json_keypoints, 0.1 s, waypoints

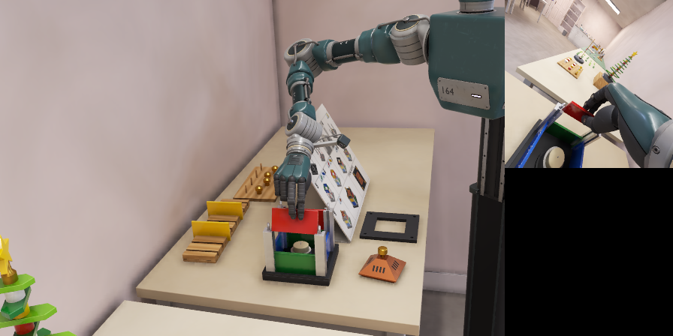R 468 -127 169, 27 23 -93, 68 64 35, 2, tips 15 38 124, 24 55 126, 6 55 125, -10 42 56, -22 42 51. Base. Camera 1078 783 714, -45 -82 -36, -86 51 -9
{"arm": {"points": [435.4, -154.0, 281.4, 461.0, -133.9, 165.4, 475.7, -119.9, 173.1], "thumb": [15.1, 38.3, 124.3], "index": [23.5, 55.0, 125.6], "middle": [6.1, 54.9, 125.0], "ring": [-10.2, 42.4, 56.2], "little": [-22.1, 42.1, 51.1]}, "base": [0.0, 0.0, 0.000]}

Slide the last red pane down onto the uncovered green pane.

{"arm": {"points": [450.3, -141.8, 286.2, 465.2, -130.9, 167.2, 479.7, -118.1, 171.9], "thumb": [16.1, 48.2, 121.0], "index": [22.2, 49.4, 123.6], "middle": [6.4, 50.7, 123.0], "ring": [-9.6, 41.0, 57.1], "little": [-21.2, 40.9, 51.6]}, "base": [-0.1, -0.6, 0.000]}
